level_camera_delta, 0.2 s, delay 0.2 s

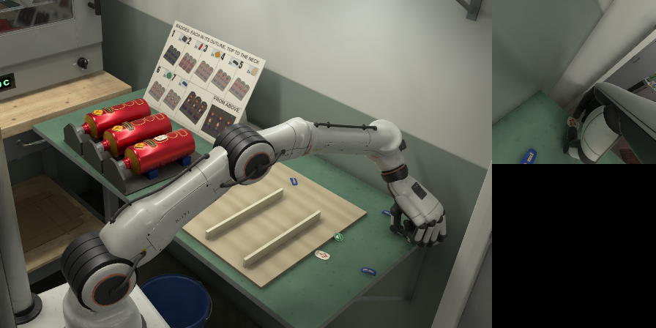R 498 952 1137, 1 100 0, 80 -1 -60, 9, tips 24 45 154, 25 88 157, 8 62 105, -15 57 93, -30 55 84. Base. Camera 949, 4 55 84, 100 -7 0

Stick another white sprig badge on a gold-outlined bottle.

R500503499500500500491t501511496i502487494m500499495r500500496l501500496 B500500500
